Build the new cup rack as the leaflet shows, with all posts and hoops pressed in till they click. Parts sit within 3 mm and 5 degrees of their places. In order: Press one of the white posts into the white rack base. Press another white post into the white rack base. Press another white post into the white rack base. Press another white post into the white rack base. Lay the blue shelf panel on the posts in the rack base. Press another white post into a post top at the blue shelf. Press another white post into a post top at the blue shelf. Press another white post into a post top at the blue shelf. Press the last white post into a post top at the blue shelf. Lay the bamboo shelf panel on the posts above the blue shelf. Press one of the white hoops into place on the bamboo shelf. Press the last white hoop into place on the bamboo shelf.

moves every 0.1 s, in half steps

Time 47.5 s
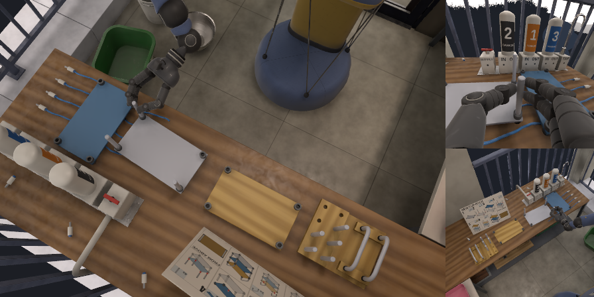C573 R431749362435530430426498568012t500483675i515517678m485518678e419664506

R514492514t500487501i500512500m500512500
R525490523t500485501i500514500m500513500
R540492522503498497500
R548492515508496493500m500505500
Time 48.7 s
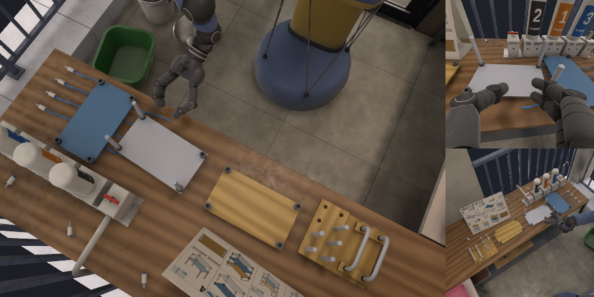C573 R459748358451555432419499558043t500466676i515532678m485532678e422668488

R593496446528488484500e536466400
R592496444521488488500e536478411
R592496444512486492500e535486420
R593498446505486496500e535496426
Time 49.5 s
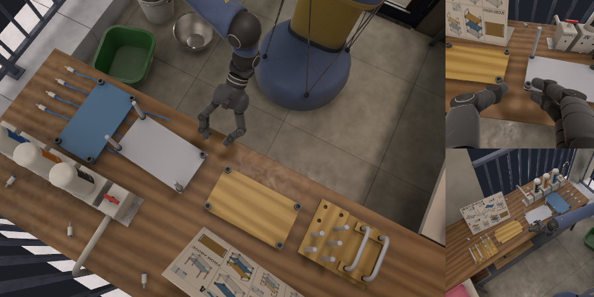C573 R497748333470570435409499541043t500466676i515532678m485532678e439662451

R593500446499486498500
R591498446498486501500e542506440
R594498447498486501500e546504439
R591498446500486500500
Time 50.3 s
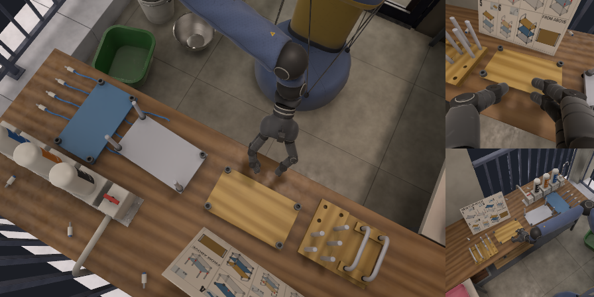C573 R537749308483570431403499522043t500466676i515532678m485532678e460664424

R591498446496486499500
R591500446487486500500e545520459
R592502448479486501500e539522467
R590502449471486502500
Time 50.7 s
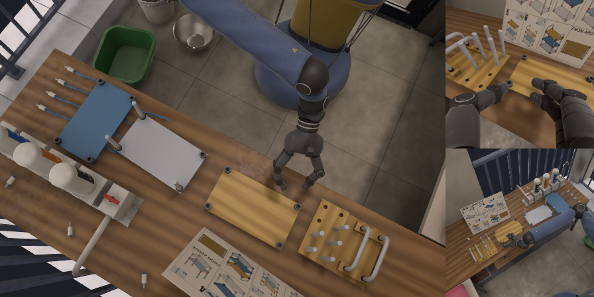C573 R556750296490565424401500513043t500466676i515532678m485532678e471667414

R592504448465486502500
R594502447462486501500
R589504451464486500500
R583504453466486499500
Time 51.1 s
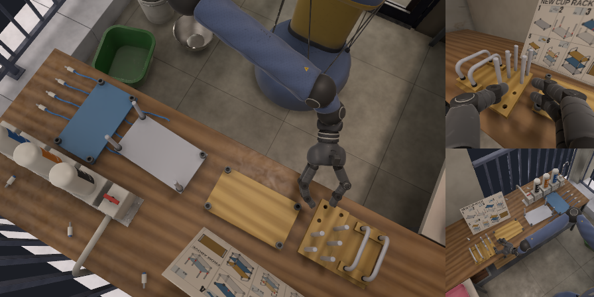C573 R576751283497544410400500503043t500466676i515532678m485532678e480673407

R573502459470488498500
R553500470477490500500
R534500482483492500500
R514498493
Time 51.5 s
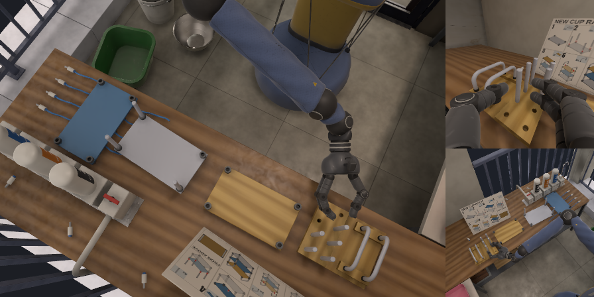C573 R588751276503529404400500497043t500466676i515532678m485532678e491669402

hold
hold
hold
hold
hold
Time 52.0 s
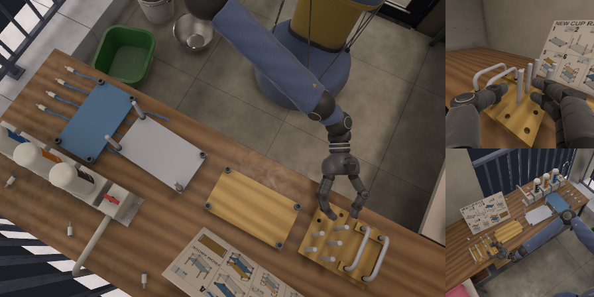C573 R588751276504528404400500496043t500466676i515532678m485532678e491668401

R503500501
hold
hold
hold
R504498488t500504500i500495500m500495500
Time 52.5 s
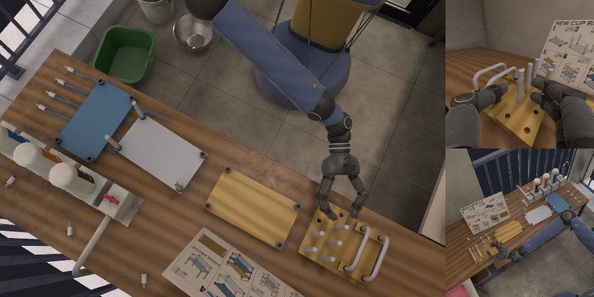C573 R588751276504528404400500496043t500466676i515532678m485532678e491668401

R504500475
R504502469t500504500i500495500m500495500
R503502467t500504500i500495500m500495500
R505500473t500504500i500495500m500495500
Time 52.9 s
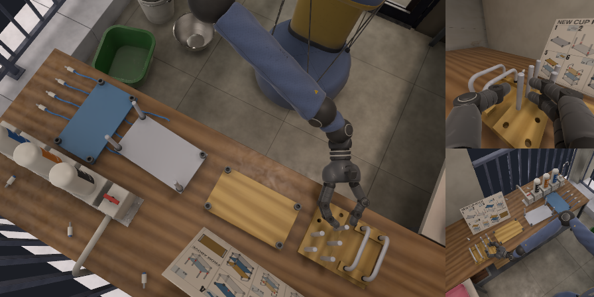C573 R589752269504528404400500496032t500471676i515526678m485526678e494669400

R503498480t500504500i500495500m500495500
R503498490t500504500i500495500m500495500
Rt500504500i500495500m500495500
Rt500504500i500495500m500495500
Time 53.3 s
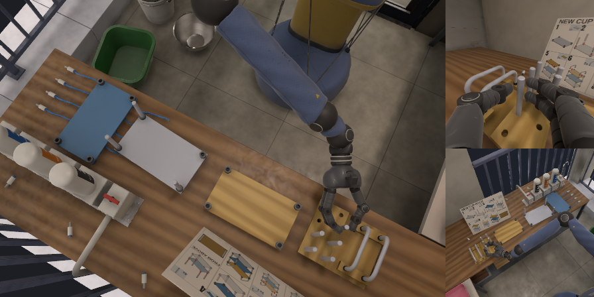C573 R589752267504528404400500496021t500477676i515520678m485520678e496670399

Rt500504500i500495500m500495500
Rt500504500i500495500m500495500
Rt500504500i500495500m500495500
Rt500504500i500495500m500495500
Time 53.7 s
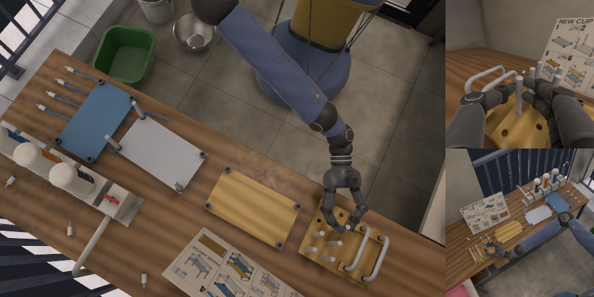C573 R589752267504528404400500496012t500481676i515515678m485515678e496670399

Rt500499500i500495500m500501500
Rt500506498i500496498m500495498
Rt500519492i500487494m500485494
Rt500530485i500480489m500477489
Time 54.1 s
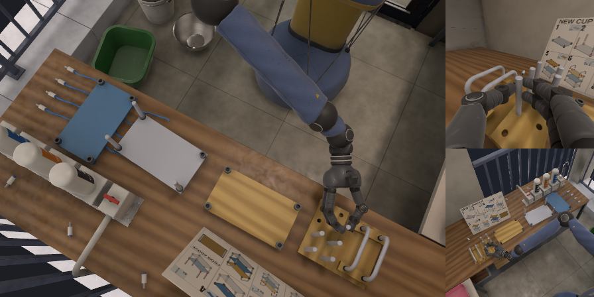C573 R589752267504528404400500496008t500482676i515512678m485514678e496670399

Rt500531483i500476488m500475488
R503496501t500531483m500474487
R503482501
R501468502500502500500t500530484
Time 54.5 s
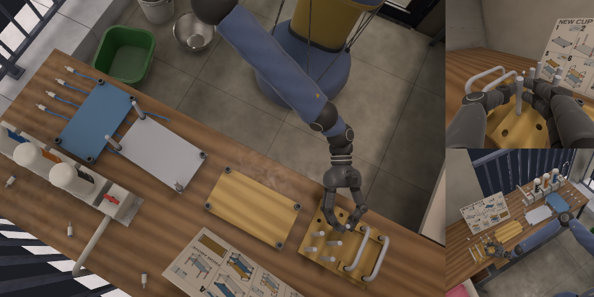C573 R589751267504528404400500496006t500484676i515512677m485514678e495669399

R488458508506504500500
R472458516515506501500
R445462530523508500500
R424470544532510499500
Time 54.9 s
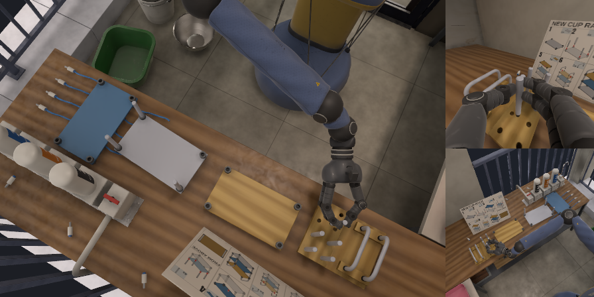C573 R582743270500537407400500500006t500484676i515512677m485514678e488668403

R409476549535512498500
R408480552535512498500
R406486551536514500500
R407488550533514499500
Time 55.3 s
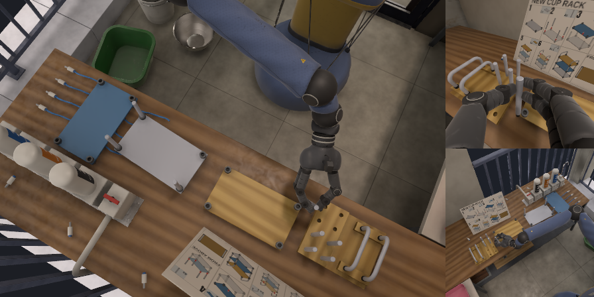C573 R562740282494559419400501508006t500484676i515512677m485514678e476665411

R408492552523514498500
R405494555513514500500
R407494554504514501500
R406492553503514501500
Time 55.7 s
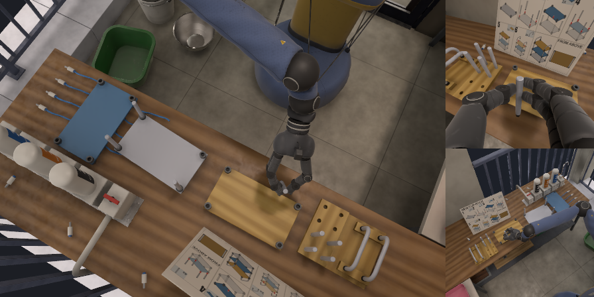C573 R541739294488567426402502518006t500484676i515512677m485514678e464662421

R408494552502514499500
R407494554500514500500
R407496554496514501500
R409496554492512503500
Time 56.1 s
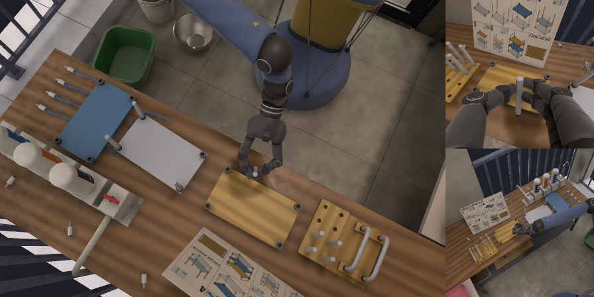C573 R521738306481566427404502527006t500484676i515512677m485514678e452662434

R409498554481512507500e435514579
R409500554471512508500
R411502555467512510500
R411506555468512511500
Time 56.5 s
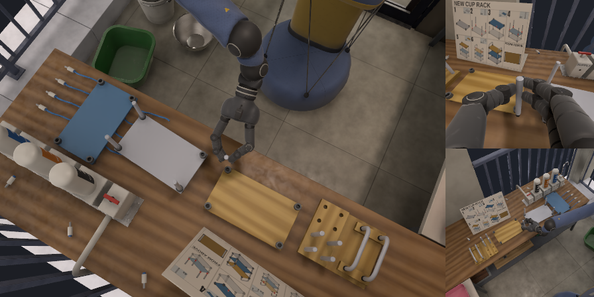C573 R500738318471551419407503535006t500484676i515512677m485514678e437667453

R430508542474510509500e448546591
R446512534477508508500
R455510529481506507500e473486554
R466516523483506506500e491458529
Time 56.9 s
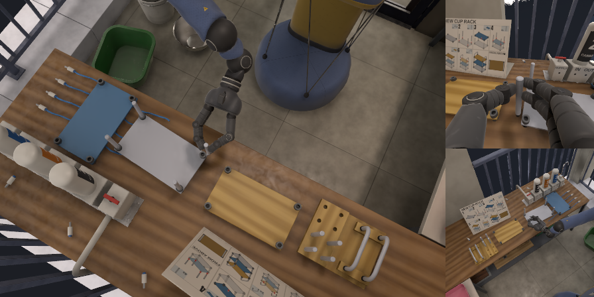C573 R486740326463535414409503541006t500484676i515512677m485514678e429671468

R479522514487504505500
R490518508493502505500
R497506503
hold
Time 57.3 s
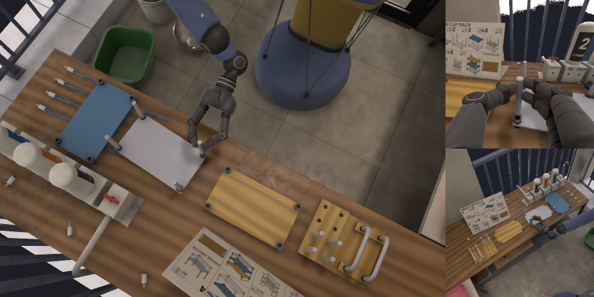C573 R483744328460529413410503543006t500484676i515512677m485514678e429665468

hold
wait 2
R504496499
hold
hold
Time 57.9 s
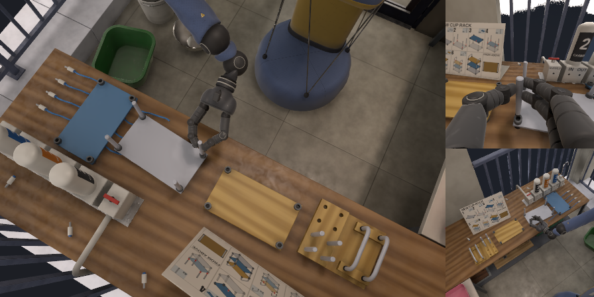C573 R483744328460529413410503543006t500484676i515512677m485514678e429665468

hold
hold
R504498499503500501500
R504500499505500502500
R504502499
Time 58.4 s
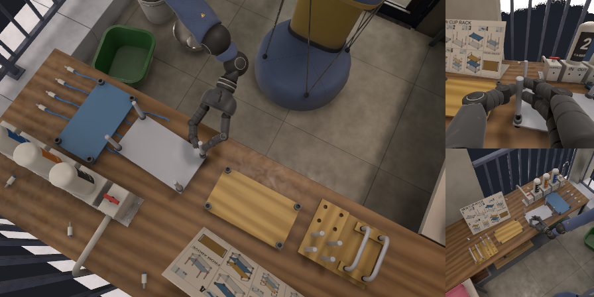C573 R483744327460530414410501543006t500484676i515512677m485514678e429667468

R502504499
R503504501
R503504501
R503506501
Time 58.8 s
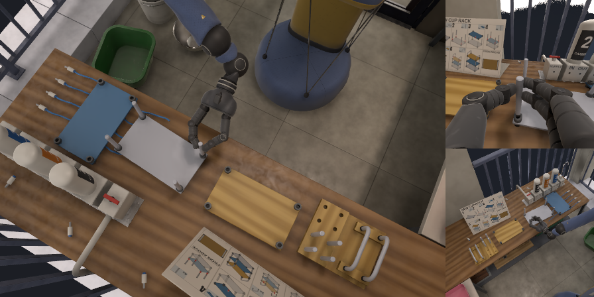C573 R483746327460530414410501543006t500484676i515512677m485514678e429667468

R502506499
R502506499
R503502501
hold
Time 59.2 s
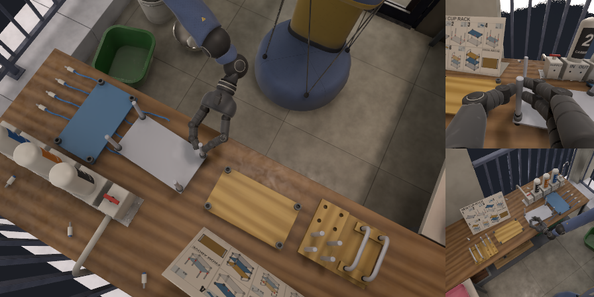C573 R483747327460530414410501543006t500484676i515512677m485514678e430667467

hold
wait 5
R503504501
R501512502
R503518501
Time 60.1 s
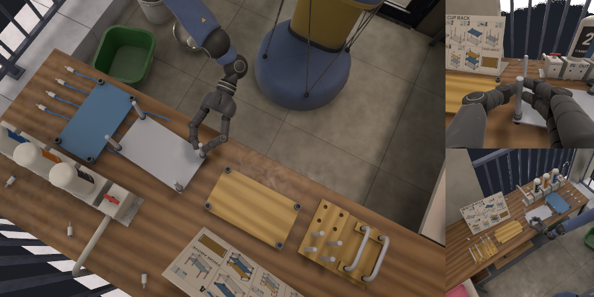C573 R483749328459530414410501543006t500484676i515512677m485513678e430666466

R503520501
R503526501
R502528499
R502528499504500501500
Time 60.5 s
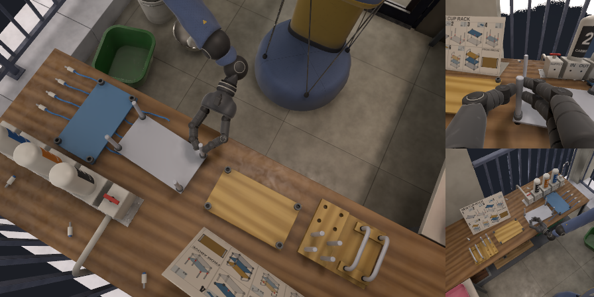C573 R483749327459529413410502543006t500484675i515512677m485514677e431665464

hold
hold
R501510502t500523489i500481492m500480492
R501496502t500508497i500493498m500493498
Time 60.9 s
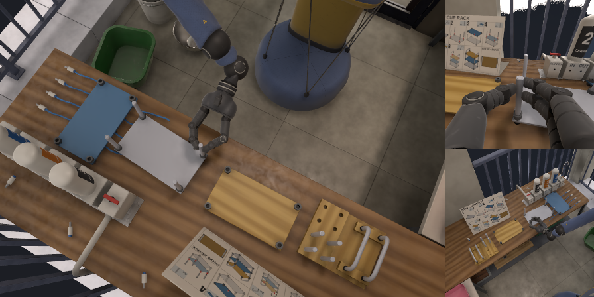C573 R483749328459530414410501543006t500484675i515512678m485513678e431666465

R503494501t500499500i500501500m500501500
Rt500498500i500502500m500502500
Rt500498500i500503500m500503500
R506494504t500497500i500504500m500504500
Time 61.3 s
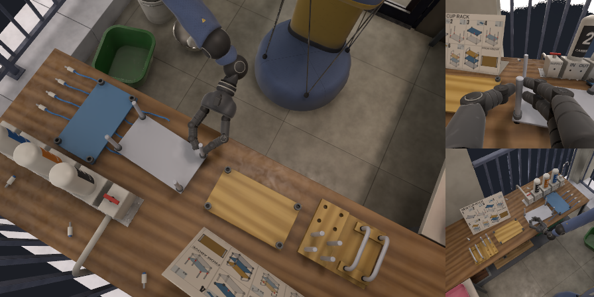C573 R483749327459531414410501543012t500481676i515514678m485516678e430667466

R510494517t500487500i500515500m500514500
R515492531t500479500i500522500m500520500
R510488541506502498500t500474500i500527500m500525500
R499482545511502496500t500474500i500527500m500527500
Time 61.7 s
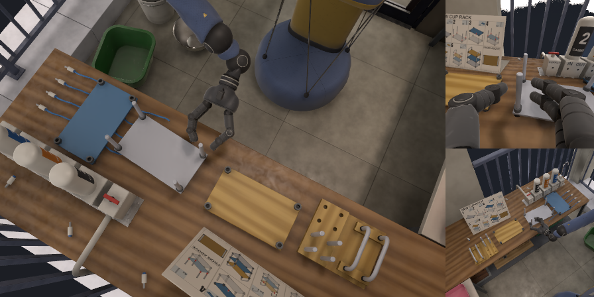C573 R485748333459532415410501543053t500460676i515535678m485535678e428669470

R481480541514502497500t500474501i500527500m500527500
R471476532514502497500t500474501i500527500m500527500e484522538
R467476527516502497500t500475500i500527500m500527500e491486522
R463476528518504496500t500472499i500524500m500524500e496466514
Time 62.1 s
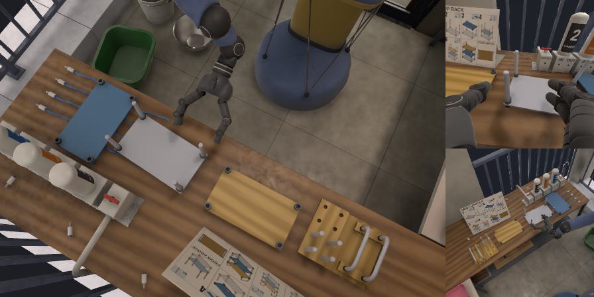C573 R479744341460542419410499544120t500427677i515570679m485570679e424675479

R446468534523506494500t500484500i500517500m500517500e496456525
R426460543531506491500t500493500i500512499m500512499e489450542
R413456548535506490500t500496499e488444551
R411454547534506488500t500497499e490448555
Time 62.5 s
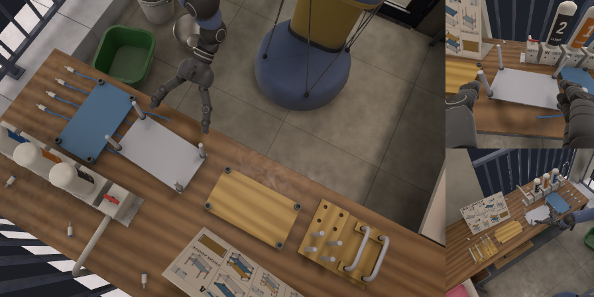C573 R464737350461559430411496546152t500410677i515590678m485590678e422665488

R411456542525506493500e489464559
R413458542516504498500e487480566
R415458541511504500500e488488568
R413458542511504500500e490488567
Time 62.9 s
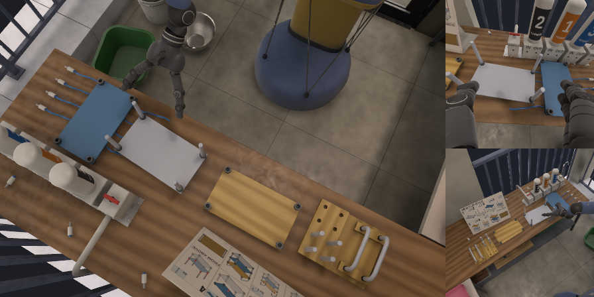C573 R445729360461569439412493548152t500407676i515590678m485591678e420659503

R410460540517504494500
R409464537524504489500
R404476530529504485500
R401492525531504485500e507462495
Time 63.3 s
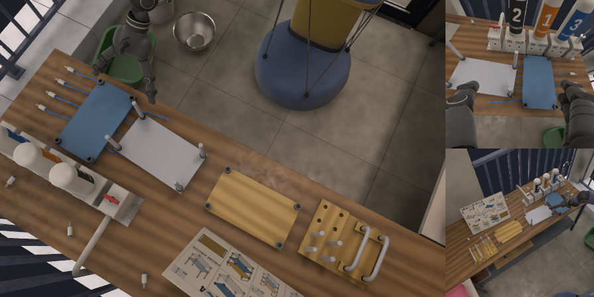C573 R424723368466581452413492548152t500407676i515590678m485591678e419655511

R402514512530504483500e513448472
R406530499530504483500e519444451
R419554487530502483500e526446423
R429566474528502484500e531458397
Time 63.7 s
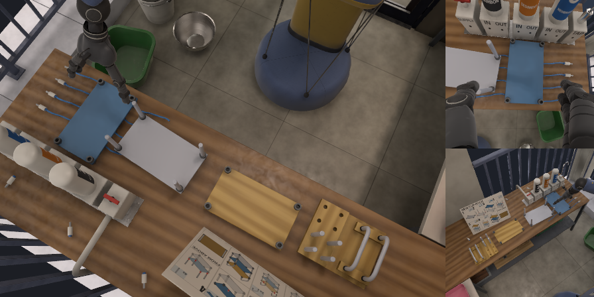C573 R404731370478593472413493548152t500407676i515590678m485591678e423643501

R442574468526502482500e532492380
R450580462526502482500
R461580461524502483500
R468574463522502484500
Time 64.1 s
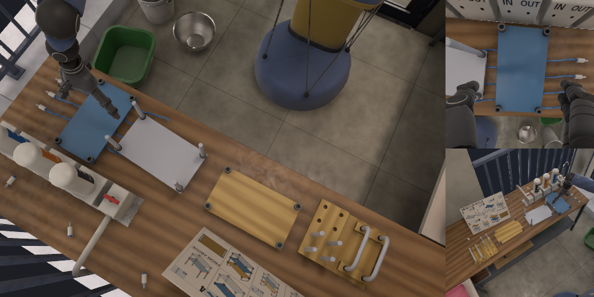C573 R392748363492599491412498548152t500407676i515590678m485591678e430645474

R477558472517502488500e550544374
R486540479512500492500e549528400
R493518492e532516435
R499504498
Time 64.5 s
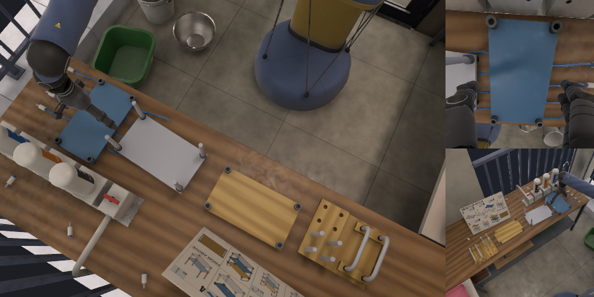C573 R388758358501600500413500548152t500407676i515590678m485590678e439650454

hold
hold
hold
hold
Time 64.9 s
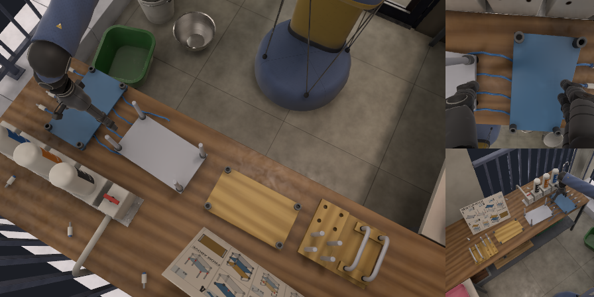C573 R388759358500600500412500548152t500407676i515590678m485590678e439650454

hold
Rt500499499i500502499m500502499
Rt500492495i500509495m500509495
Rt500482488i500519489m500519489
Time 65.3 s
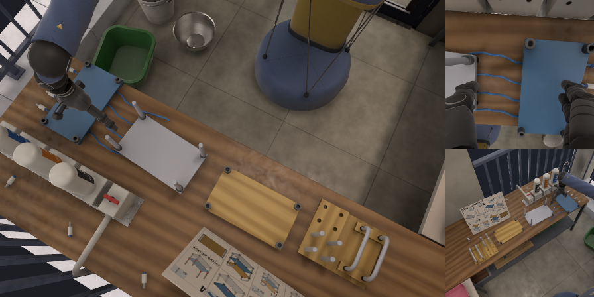C573 R388759358500600500412500548152t500405675i515593677m485593676e439650455

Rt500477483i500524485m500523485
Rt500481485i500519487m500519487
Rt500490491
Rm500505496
